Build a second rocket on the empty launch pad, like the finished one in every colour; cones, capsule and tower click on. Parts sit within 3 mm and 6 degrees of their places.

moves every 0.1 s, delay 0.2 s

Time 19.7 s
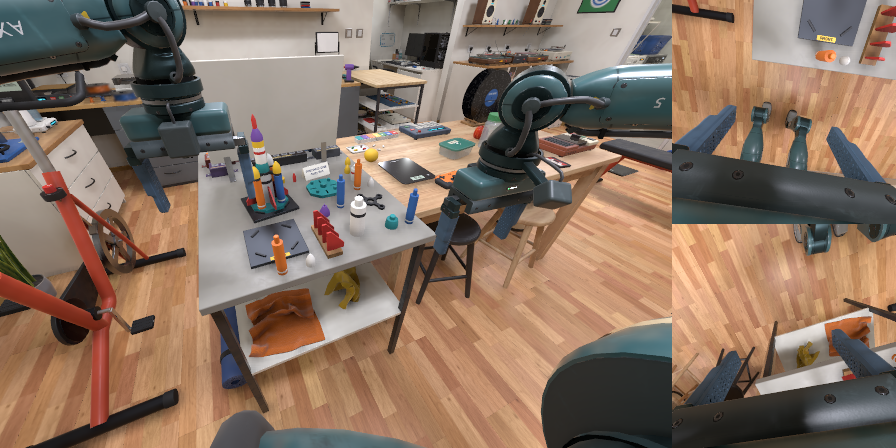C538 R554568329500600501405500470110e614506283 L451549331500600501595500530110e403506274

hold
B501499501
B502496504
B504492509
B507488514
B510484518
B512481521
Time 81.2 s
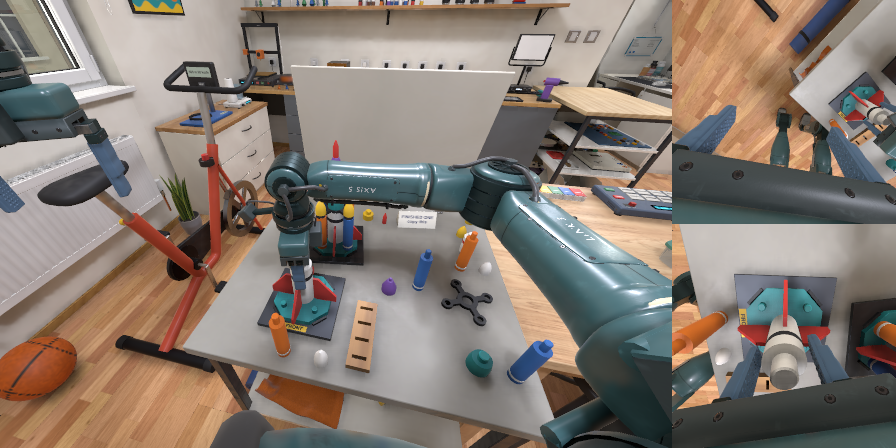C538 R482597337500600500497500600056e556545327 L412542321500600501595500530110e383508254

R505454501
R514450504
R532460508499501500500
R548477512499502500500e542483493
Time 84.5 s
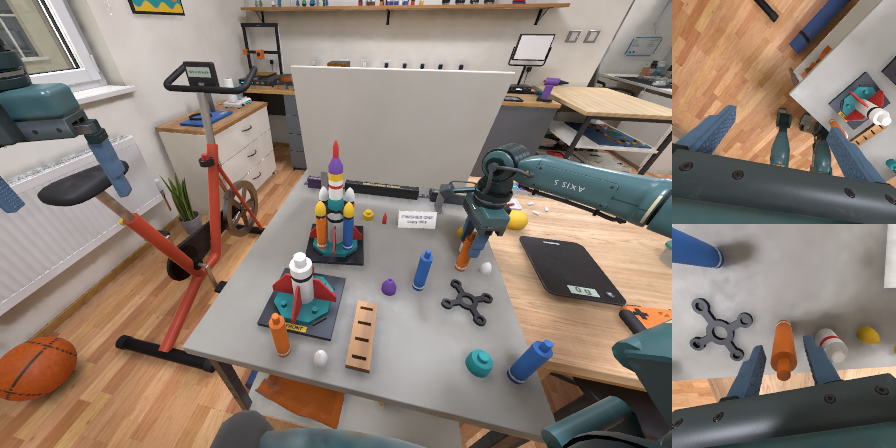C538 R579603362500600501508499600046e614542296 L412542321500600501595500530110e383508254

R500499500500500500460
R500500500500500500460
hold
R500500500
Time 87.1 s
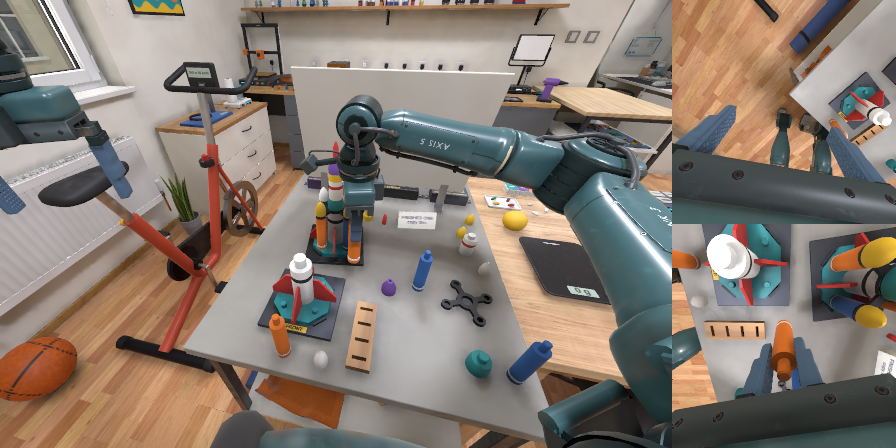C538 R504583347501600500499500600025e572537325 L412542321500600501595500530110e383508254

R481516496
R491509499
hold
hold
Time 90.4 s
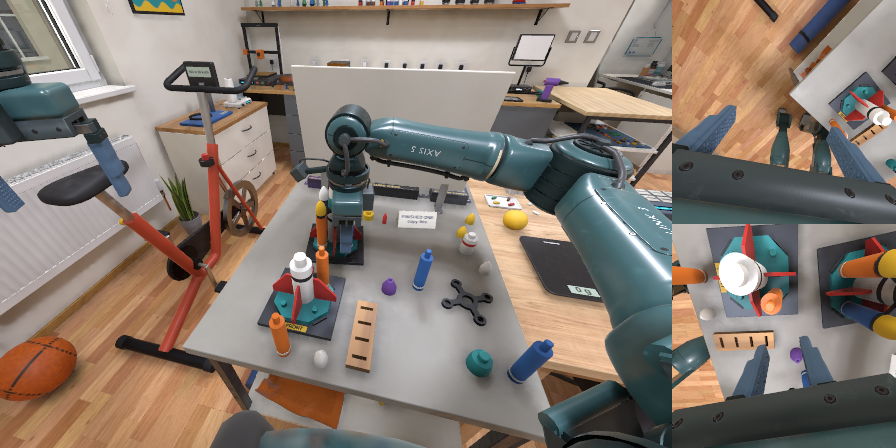C538 R510583345499600500509500600043e581537322 L412542320500600501595500530110e383508254

R554508503499510500500
R552507504500510500500e539500474
R549506504500510500500e533498474
R541505502499508499500
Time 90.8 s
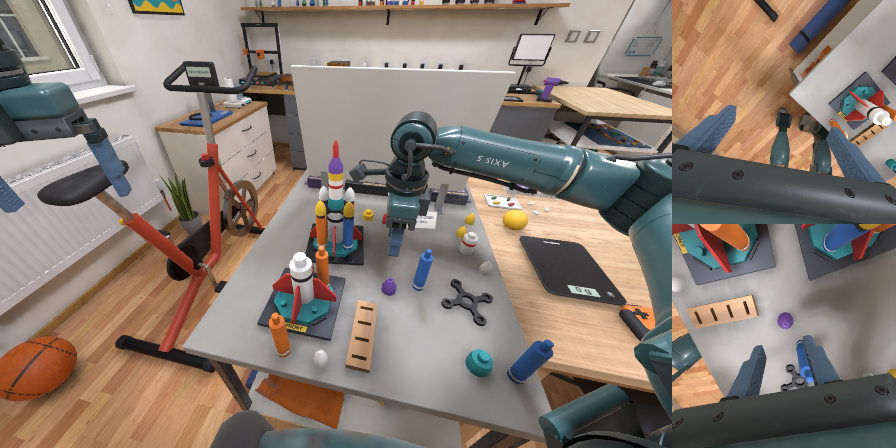C538 R531585346499600500522500597046e596539314 L412542320500600501595500530110e383508254

R530504502499506499500
R518502502500503500500
R508501501
hold
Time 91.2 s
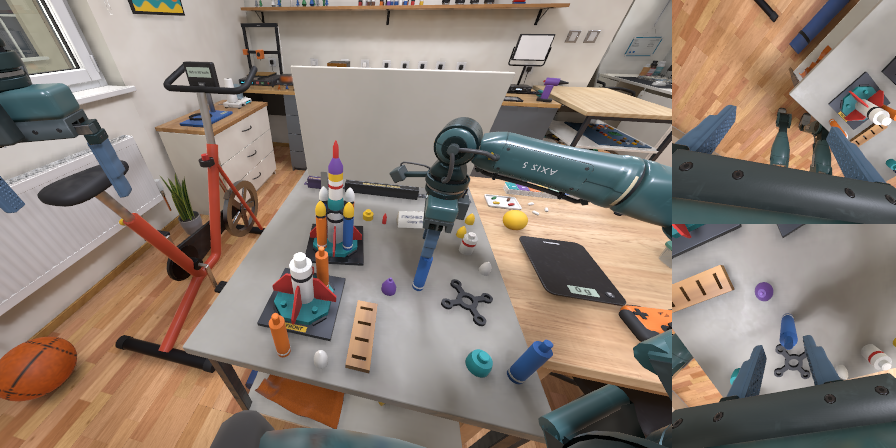C538 R547588347499600500533501594046e608539304 L412542320500600501595500530110e383508254

hold
R499509500500501499500
R499518501501501499500
R499525501
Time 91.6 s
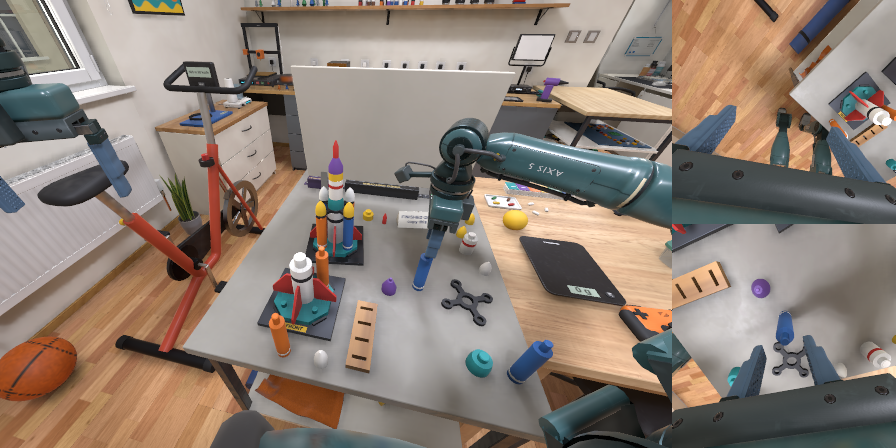C538 R548588347499600500533500594046e609539303 L412542321500600501595500530110e383508254

R500528500
R500525500
R500519501
R500510500
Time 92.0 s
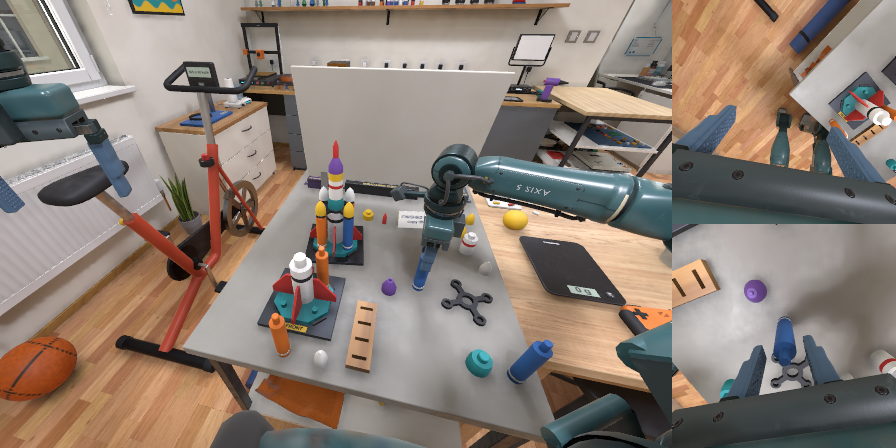C538 R548600347500600501534499594046e609542303 L412542321500600501595500530110e383508254

hold
hold
R500500500500501500460
R500500500500501500460
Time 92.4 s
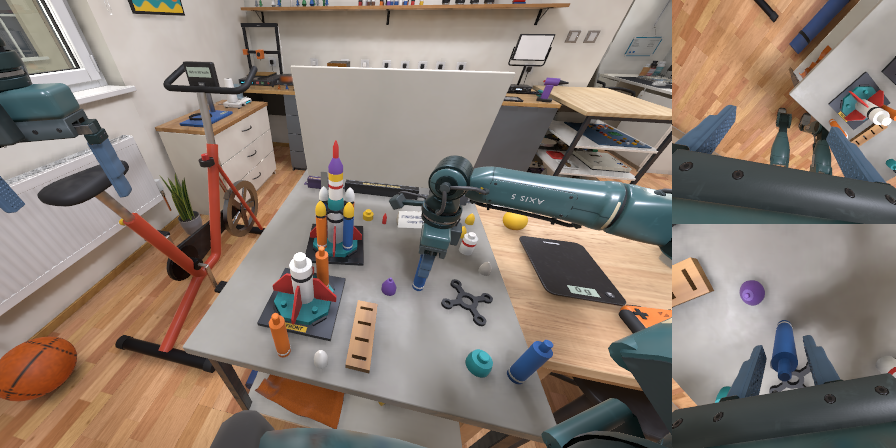C538 R548603347500600501534499594046e609543303 L412542321500600501595500530110e383508254

R500500500500500500460
R500500500500500500466
hold
hold
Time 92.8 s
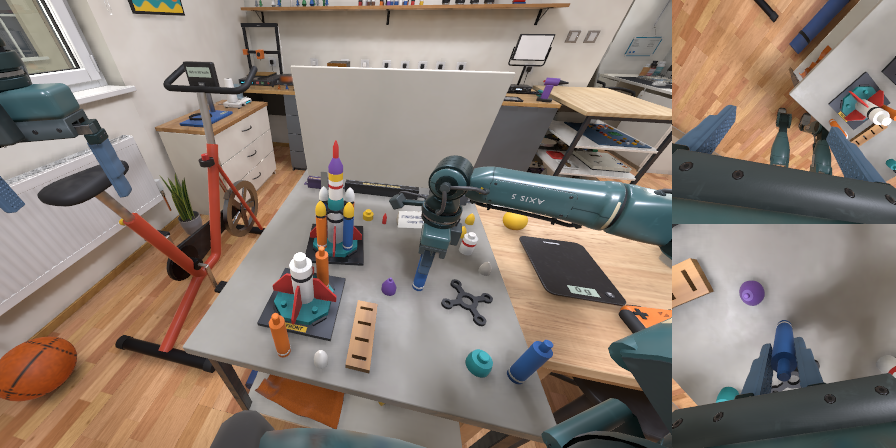C538 R548603347500600501535499594025e609543303 L412542321500600501595500530110e383508254

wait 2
R499487500
R495472502
R483462507500501500500
R470459513500502499500
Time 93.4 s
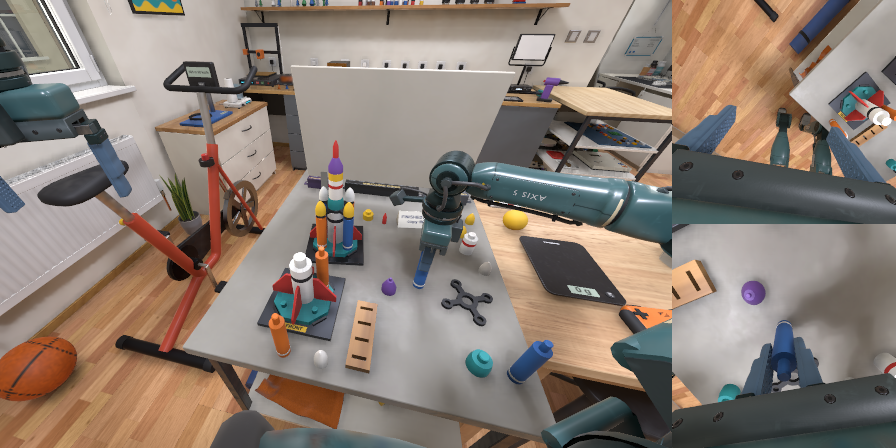C538 R548599347500600501535499594025e608543303 L412542320500600501595500530110e383508254

R458467518500502499500e463487531 Le500500500
R449476520500503500500
R444480518500503500500
R442481513501503500500
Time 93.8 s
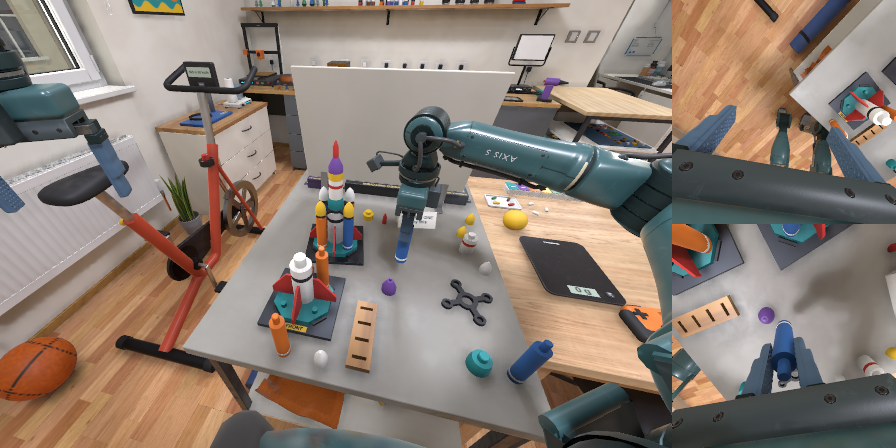C538 R530582355500600500538500592025e593537316 L412542321500600501595500530110e383508254

R441482505501503500500
R441482498501502500500
R442482489501502501500
R444484483501503501500
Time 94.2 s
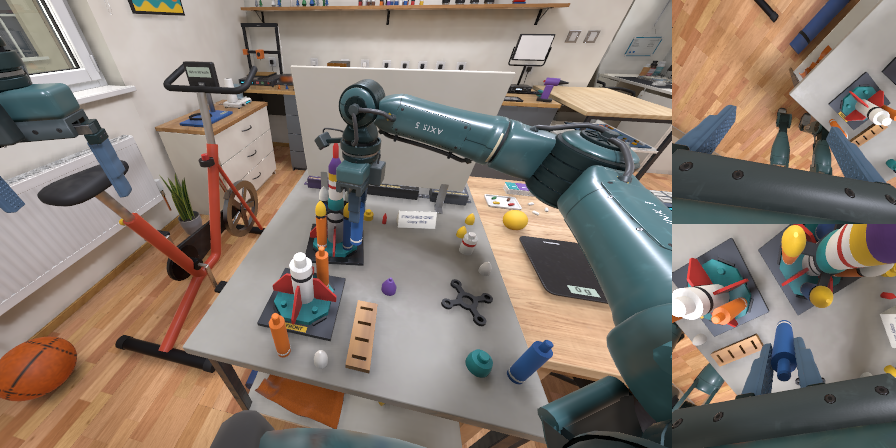C538 R504574358500600500542500591025e570533325 L412542320500600501595500530110e383508254

R446496480500503500500
R450512480500503500500
R466533486
R484547494500501501500
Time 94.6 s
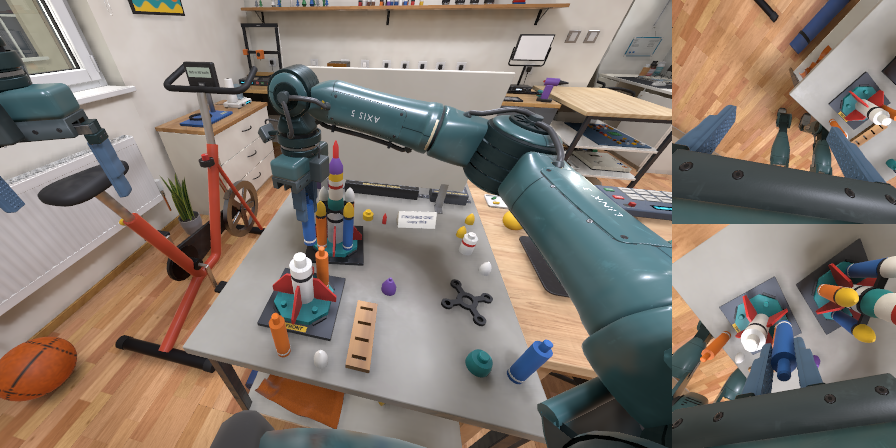C538 R482572350500600500545500589025e554530327 L412542321500600501595500530110e383508254

R495544498
R499531499
R501516500
hold
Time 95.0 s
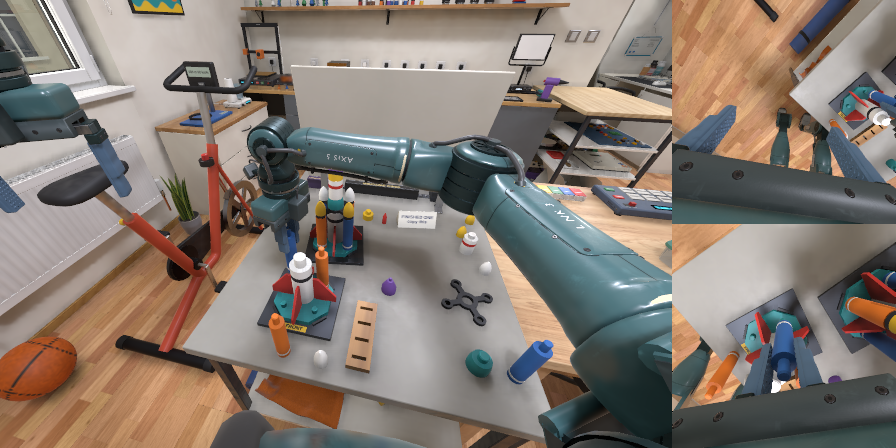C538 R475590347500600500547500588025e547540327 L412542320500600501595500530110e383508254

hold
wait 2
R500501499
R499503498
R499504498
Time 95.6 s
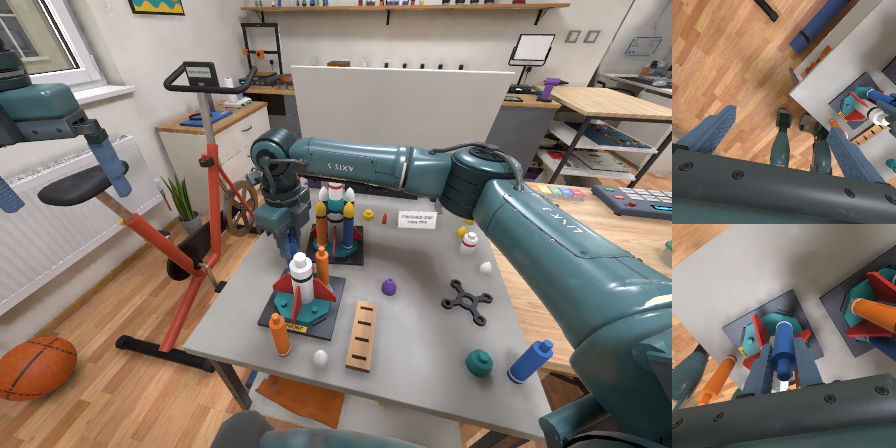C538 R475592348500600500547500588025e547540328 L412542321500600501595500530110e383508254

R499504499
R500504500
R500505500
R500505500
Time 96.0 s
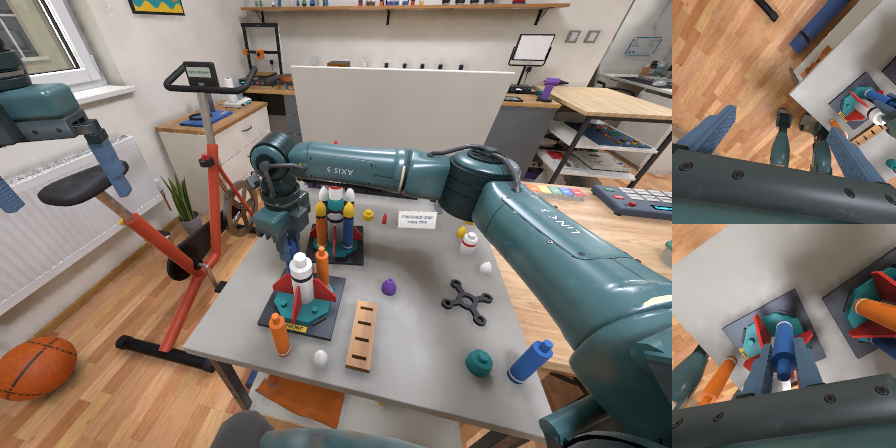C538 R475593347500600500547500588025e547541327 L412542321500600501595500530110e383508254

R500504500
R500504500
R500504500
R500505500
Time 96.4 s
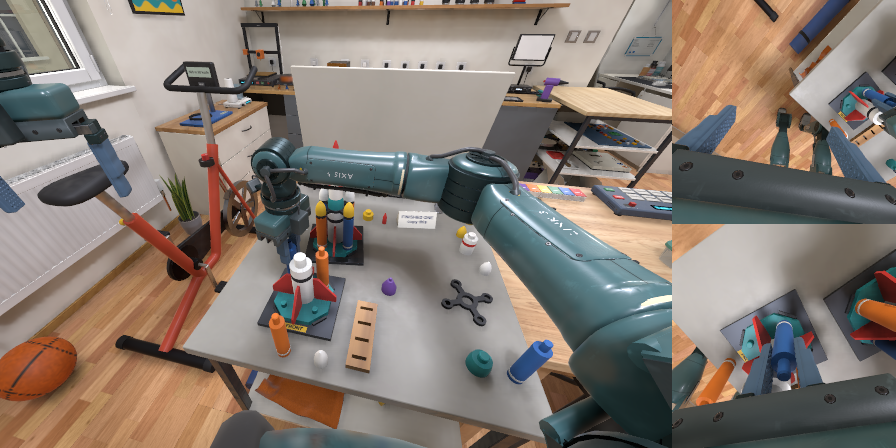C538 R475596347500600500547500588025e547542327 L412542321500600501595500530110e383508254

R500504500
R500502500
R500501500
hold
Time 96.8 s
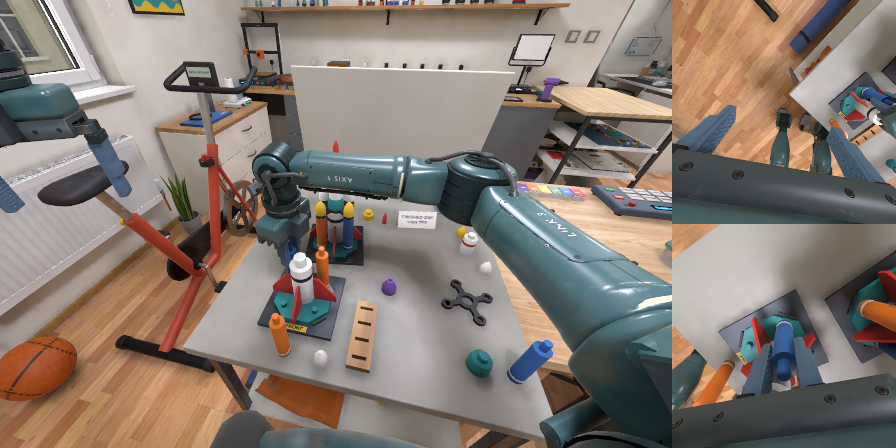C538 R475597347500600500547500588025e547543327 L412542321500600501595500530110e383508254

hold
R500501500500500501513
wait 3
R500493500
R500482500
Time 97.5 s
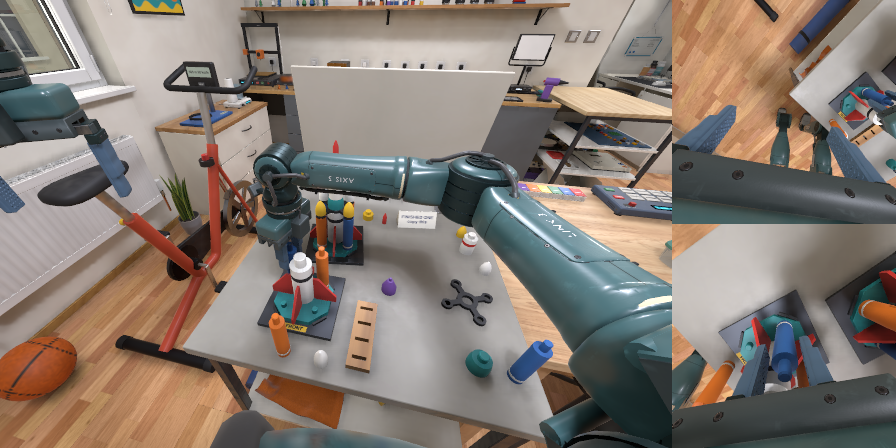C538 R475597347499600500547500588038e548543327 L412542320500600501595500530110e383508254

R500470498
R500459494500498499500e498477500
R500457483500494499500e501474499
R499466467500489500500e504481499
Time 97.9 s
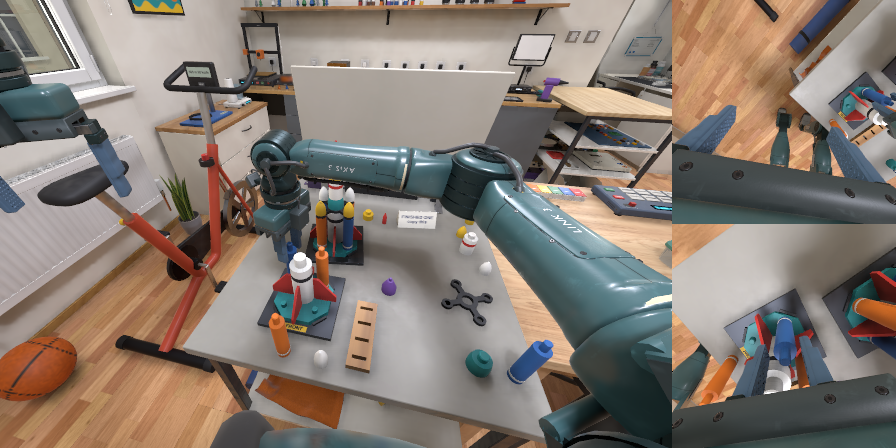C538 R475590347499600500547500588038e548540328 L412542321500600501595500530110e383508254

R499485455500486500508e502495500
R499503450500485499500e500502500
R499518450499486499500
R499523454499487500500
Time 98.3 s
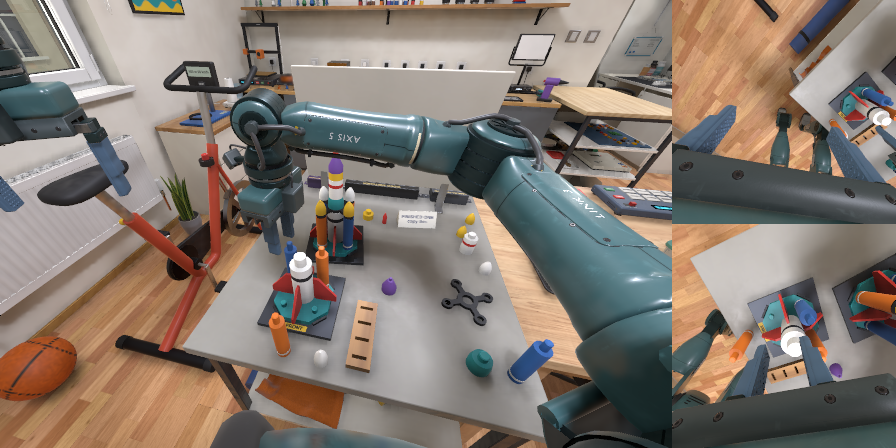C538 R474576333499600501533499594038e549532327 L412542321500600501595500530110e383508254

R499521462499489500500
R499518472499491500500
R499512483500494500500
hold
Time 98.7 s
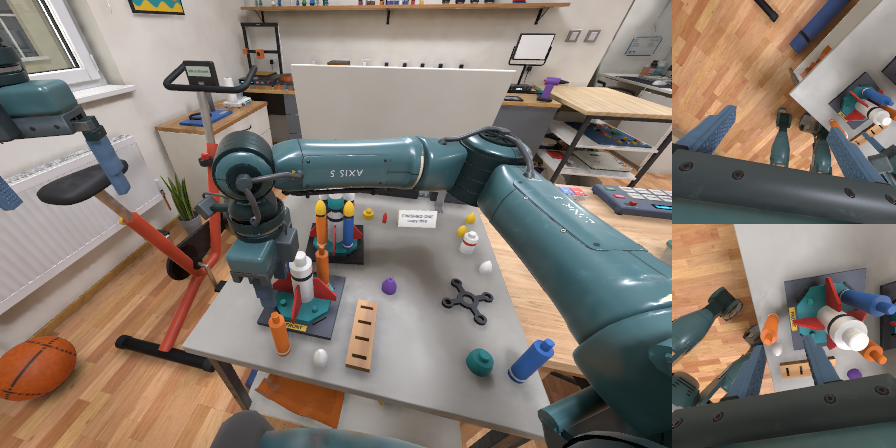C538 R474584312499600501512500599046e547536328 L412541321500600501595500530110e383508254

hold
R500500500
hold
R500505500
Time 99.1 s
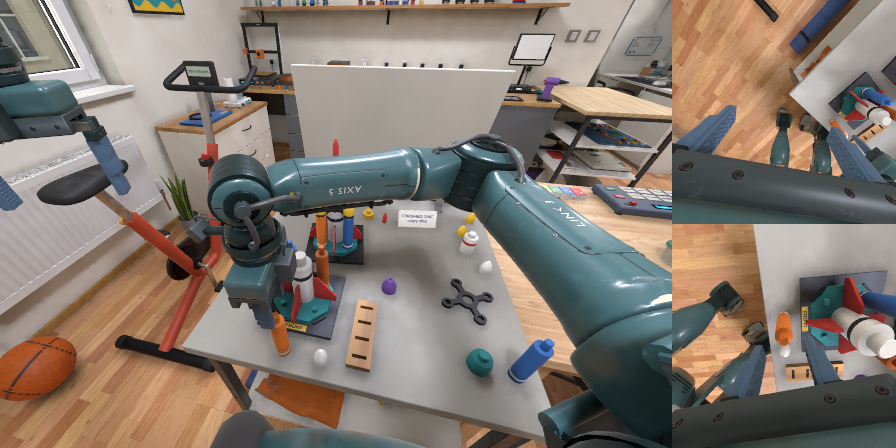C538 R474586309499600501509499600046e546537327 L412542321500600501595500530110e383508254

R500514500499500500500
R500522500
R500528500
R500527500
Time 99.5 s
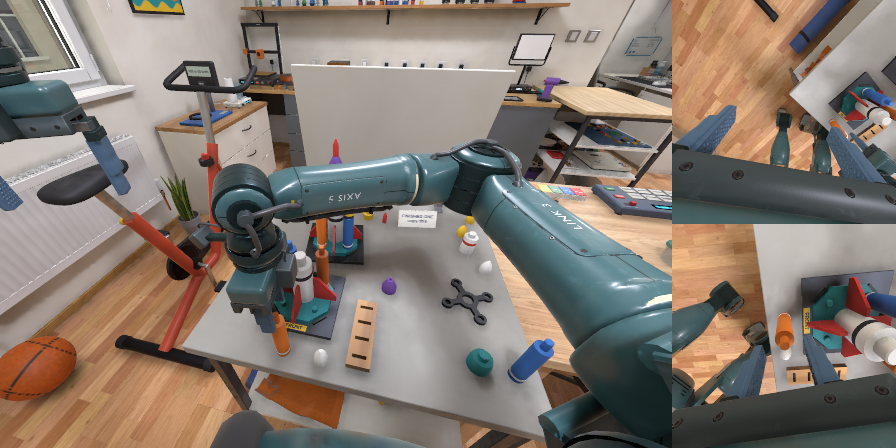C538 R473590309499600500509500600046e546539327 L412542321500600501595500530110e383508254

R500523500
R499515500
R500506500
R500501500499500501500
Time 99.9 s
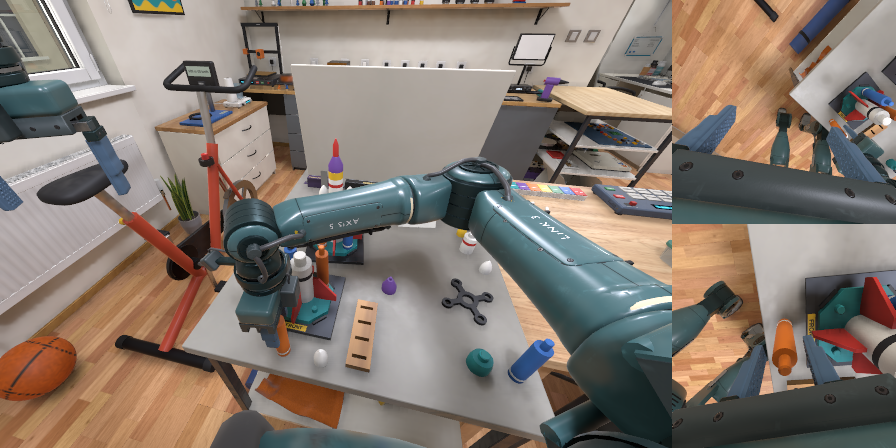C538 R473601309500600500509500600046e546545327 L412542320500600501595500530110e383508254

hold
R500500500500500500460
R500500500500500500460
R500500500500500500460
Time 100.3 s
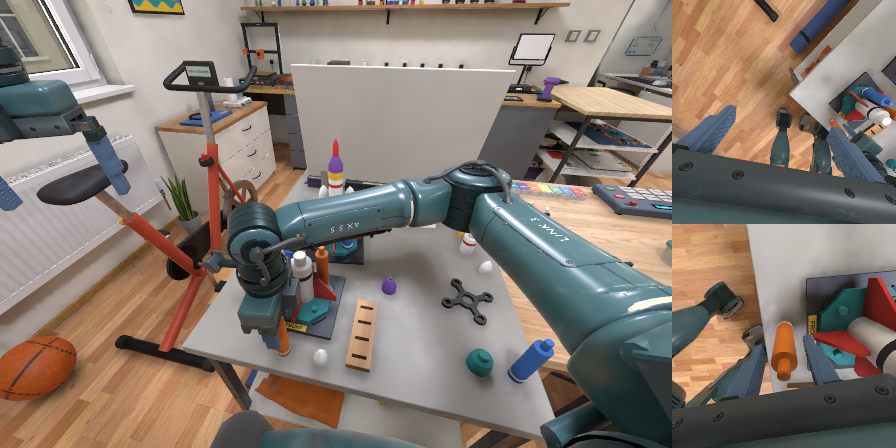C538 R473602309499600499509501600042e547546327 L412542320500600501595500530110e383508254

hold
hold
hold
hold
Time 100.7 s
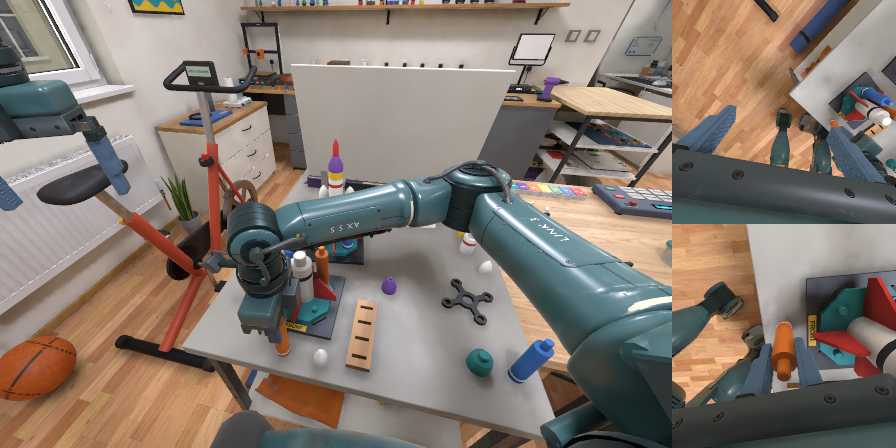C538 R473602309499600499509501600025e547546327 L412542321500600501595500530110e383508254

hold
R500488500
R500474500
R500460500
R500450501
R500447508500497499500
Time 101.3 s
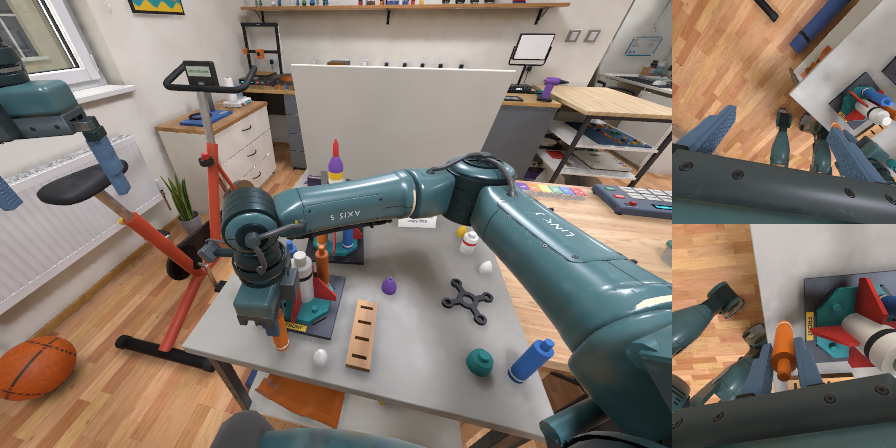C538 R473594309499600499509501600025e547543327 L412542320500600501595500530110e383508254

R499452517500495499500
R496477532500495500500
R494505544501495500500
R496528540501496500500
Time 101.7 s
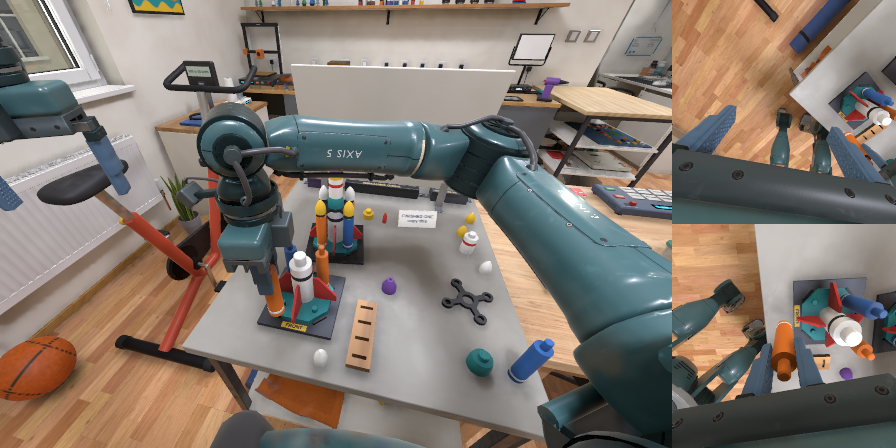C538 R473573317499600499503501600025e546531327 L412542321500600501595500530110e383508254

R497539528501496500500
R498537515
R499527505
R500515501
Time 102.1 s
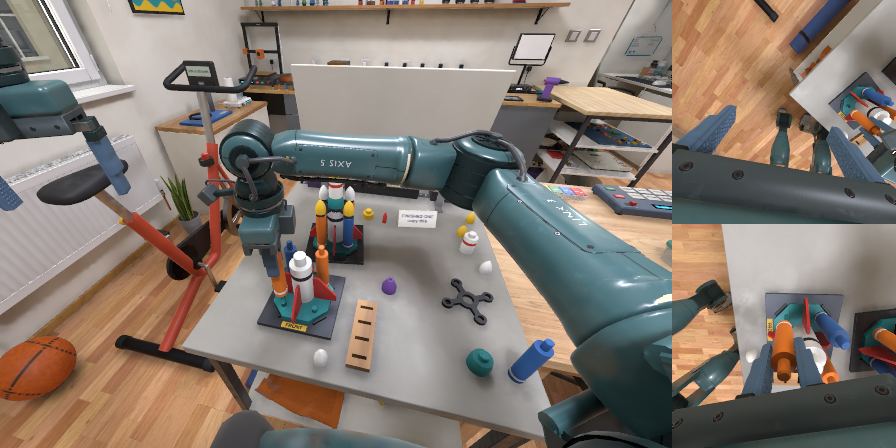C538 R471587330499600500497500600025e546538327 L412542320500600501595500530110e383508254

hold
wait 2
R500501500
R500503500499500500500
R499504499
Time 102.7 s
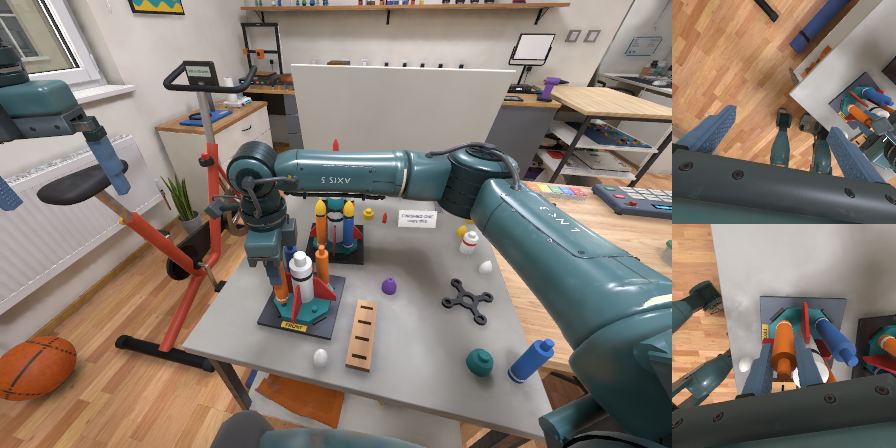C538 R471591330499600500497500600025e546540327 L412542321500600501595500530110e383508254

R499504499
R500504500500500501500
R500504500
R500504500
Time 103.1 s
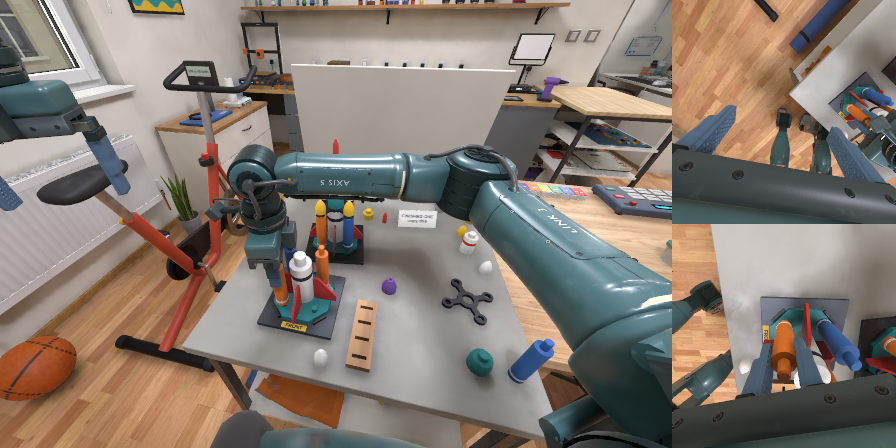C538 R471592330499600499497501600025e546541327 L412542320500600501595500530110e383508254

R500505500
R500505500
R500504500
R500504500
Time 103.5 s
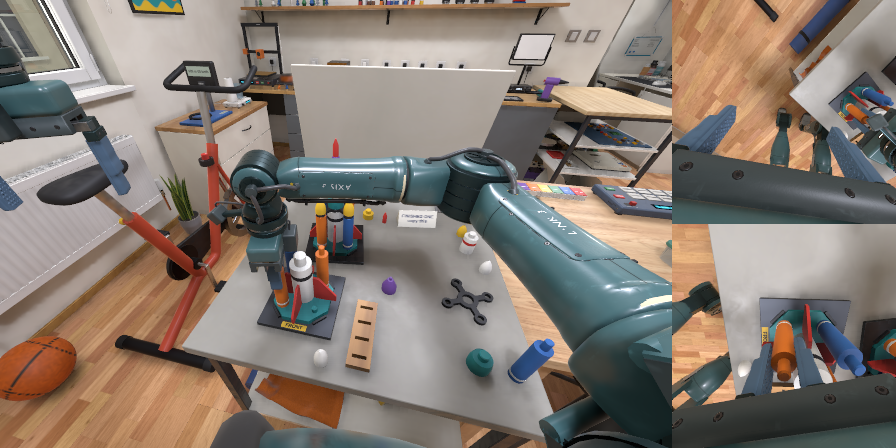C538 R471594330498600500497500600025e547542327 L412542321500600501595500530110e383508254

R500505500
hold
R500502500
hold
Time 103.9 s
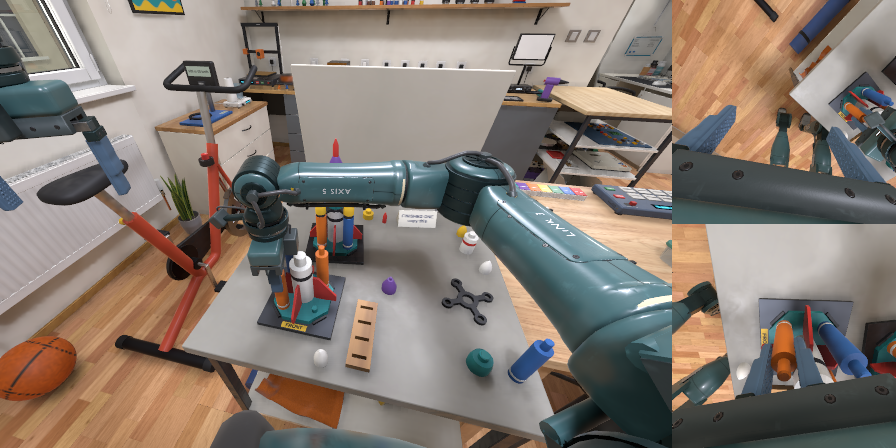C538 R471596330498600499497500600025e547543327 L412542321500600501595500530110e383508254

hold
R500500500
hold
hold
hold
R500500500500500500513
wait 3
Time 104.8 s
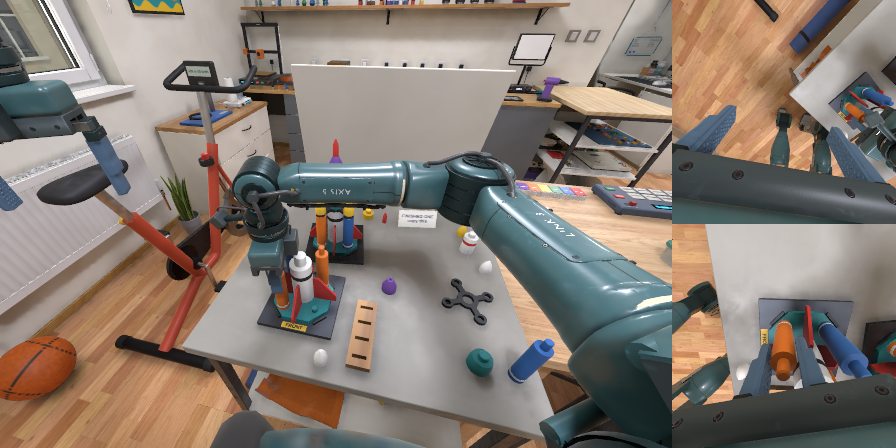C538 R471596330498600499497500600037e547543327 L412542320500600501595500530110e383508254

R500495500
R500484500
R501470500
R504456499500498500500
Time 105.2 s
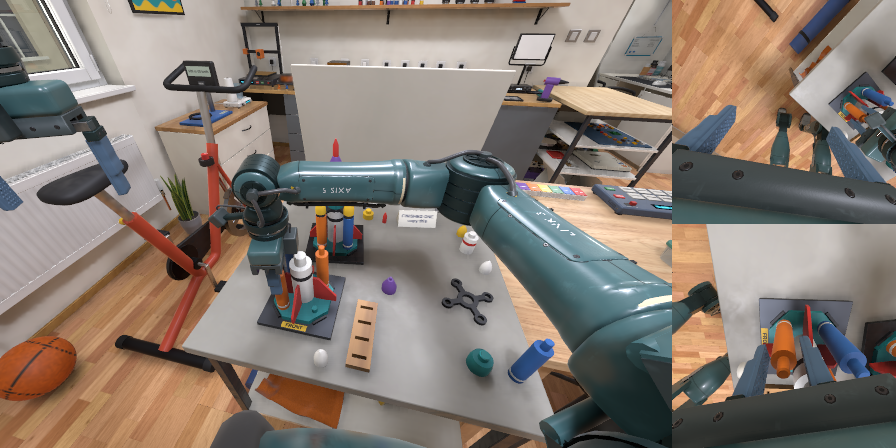C538 R471594330498600499497501600038e547543327 L412542320500600501595500530110e383508254

R513451496500494501500
R530460491499486504500
R545476487499480506500
R553493484498478506500
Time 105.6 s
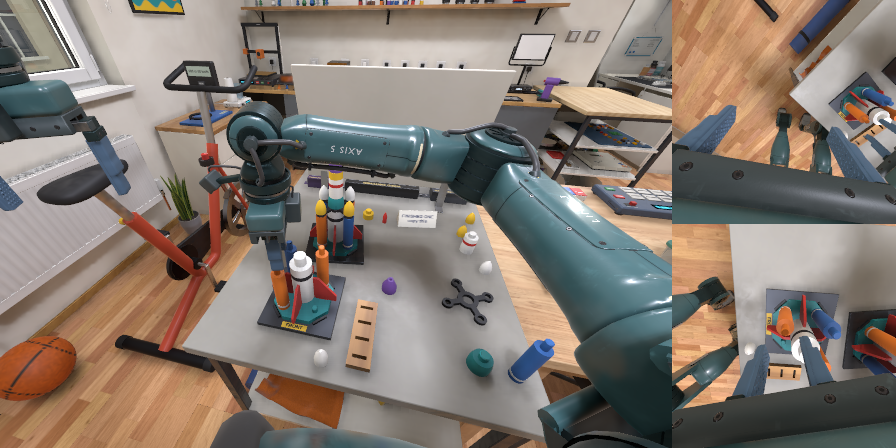C538 R476576329497600499490500600038e549534328 L412542321500600501595500530110e383508254

R556505482497477506500
R557510481496477506500
R558511481496478506508
R558511481496478505500
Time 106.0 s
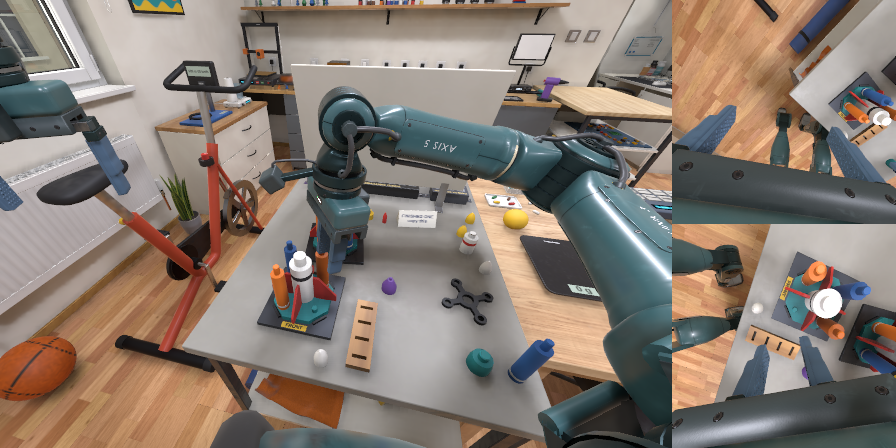C538 R499573322487599495458499591038e575536324 L412542320500600501595500530110e383508254

R558510480495477505500
R558510480494477505500
R559511480494477504500
R559510481494477503500
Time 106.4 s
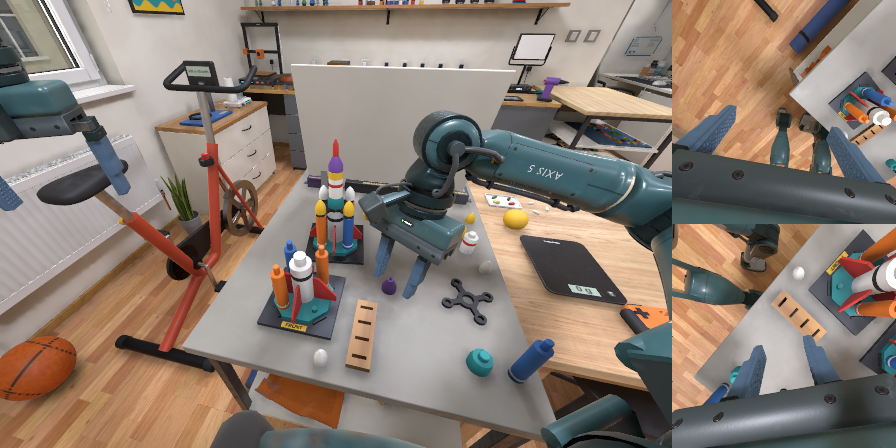C538 R528578312482597482427499568046e608542304 L412542320500600501595500530110e383508254

R559510481494478503500
R559510480493478503500
R559510480493477503500
R558509482494478502500
